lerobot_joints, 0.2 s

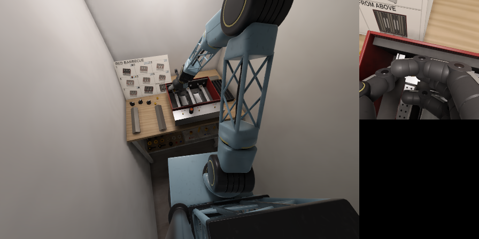R joints 8 32 17 117 22 3 57, 755 130 92, 45 22 -86, 30 -95 -9, 22, tips 0 -42 176, 30 -23 135, 0 4 173, -30 -16 151. Torso joints 497. Base. Camera 9 194 795, 53 -7 -84, -13 -99 0
{"j1.pos": 7.5, "j2.pos": 32.5, "j3.pos": 17.5, "j4.pos": 117.1, "j5.pos": 21.6, "j6.pos": 3.5, "j7.pos": 57.3, "grip.pos": 15, "thumb_x.pos": 0.0, "thumb_y.pos": -41.6, "thumb_z.pos": 176.2, "index_x.pos": 30.3, "index_y.pos": -23.4, "index_z.pos": 134.6, "middle_x.pos": 0.0, "middle_y.pos": 3.9, "middle_z.pos": 172.9, "ring_x.pos": -30.3, "ring_y.pos": -16.3, "ring_z.pos": 151.5, "t1.pos": 497.2, "forward.pos": 0.0, "left.pos": 0.0, "turn_left.pos": 0.0}

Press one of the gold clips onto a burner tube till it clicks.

{"j1.pos": 7.5, "j2.pos": 32.4, "j3.pos": 17.4, "j4.pos": 117.1, "j5.pos": 21.6, "j6.pos": 3.6, "j7.pos": 57.4, "grip.pos": 13, "thumb_x.pos": 0.0, "thumb_y.pos": -43.5, "thumb_z.pos": 176.3, "index_x.pos": 30.3, "index_y.pos": -23.5, "index_z.pos": 134.4, "middle_x.pos": 0.0, "middle_y.pos": -1.1, "middle_z.pos": 170.9, "ring_x.pos": -30.3, "ring_y.pos": -16.4, "ring_z.pos": 152.3, "t1.pos": 497.2, "forward.pos": 0.2, "left.pos": 0.0, "turn_left.pos": 0.0}
